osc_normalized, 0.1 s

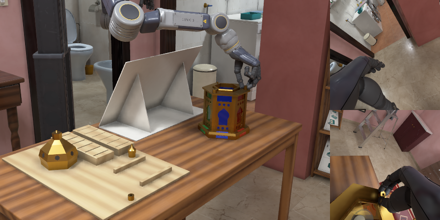R 599 -276 177, 0 0 -100, 100 -2 0, 7, tips 14 35 124, 24 56 125, 6 57 125, -10 41 57, -22 42 51. L 244 548 355, 0 0 -100, -50 -86 0, 96, tips 15 12 123, 21 -106 124, 4 -106 125, -13 -107 122, -28 -104 102. Base. Camera 283 -1621 553, 3 94 -33, 100 -3 1

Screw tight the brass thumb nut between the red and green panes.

[0.008, 0.000, 0.000, 0.001, -0.004, -0.310, 1.00, 0.000, 0.000, 0.000, 0.000, 0.000, 0.000, 0.000, 0.000, 0.000, 0.000, 0.000, 0.000, 0.000, 0.000, 0.000, 0.000, 0.000, 0.000, 0.000, 0.000, 0.000, -1.00, 0.000, 0.000, 0.000, 0.000, 0.000, 0.000, 0.000, 0.000, 0.000, 0.000, 0.000, 0.000, 0.000, 0.000, 0.000, 0.000, 0.000, 0.000]
